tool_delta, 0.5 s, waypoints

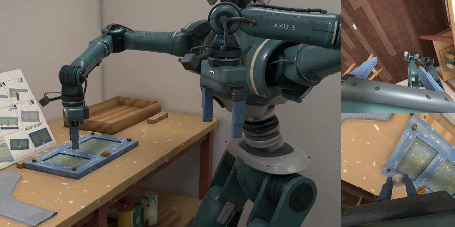R -289 488 1457, -1 100 0, -31 0 95, 31. L 105 280 969, 0 100 0, -39 0 92, 110. Base. Camera 583, 0 26 97, 100 -1 0

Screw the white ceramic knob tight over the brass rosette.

R401567506500499500469 L500500500500500500500 B500500500
